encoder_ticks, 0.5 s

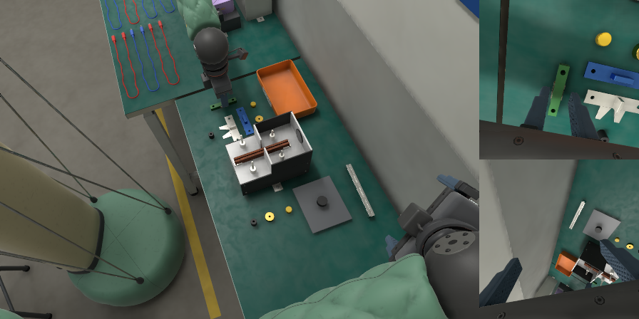R joints 38 29 -18 88 66 -91 66, 898 -267 329, 22 56 -80, -61 -56 -56, 110. L joints 64 50 -108 111 -123 63 -91, 574 223 35, 0 -1 -100, 27 -96 0, 28. Torso joints 917. Base. Camera 666 -416 836, -6 47 -88, 99 -6 -10
2479,2373,1846,3049,2796,1008,2797,110,2775,2613,821,3316,646,2764,1008,28,917,0,0,2048

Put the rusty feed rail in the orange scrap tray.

2479,2372,1846,3048,2796,1008,2797,110,2827,2569,860,3353,706,2846,1043,28,917,0,0,2048
